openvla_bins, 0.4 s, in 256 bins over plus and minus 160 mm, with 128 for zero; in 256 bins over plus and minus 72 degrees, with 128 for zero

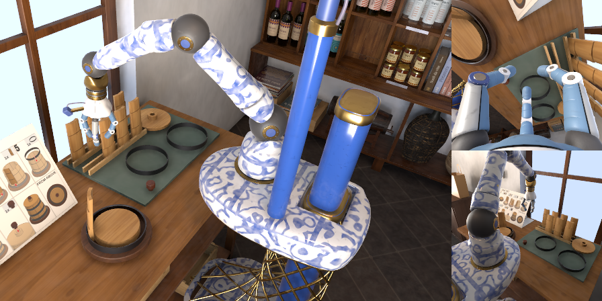R -409 -45 1346, -14 80 58, -10 -60 80, 42, tips 0 -29 147, 25 15 147, -25 15 147. Base. Camera 1049, 10 -79 -61

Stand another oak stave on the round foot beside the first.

118 88 183 135 88 94 77 128 128 128 128 128 128 128 128 128 128 128 128
